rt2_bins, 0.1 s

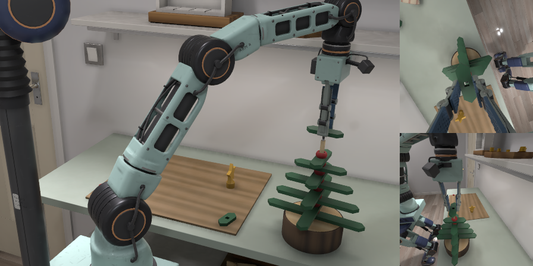R 451 -343 334, 0 1 -100, -99 13 0, 29. Base. Camera -661 -467 746, 85 36 -38, 39 -92 2

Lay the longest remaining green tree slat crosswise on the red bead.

0 128 127 124 128 128 128 218 128 128 128
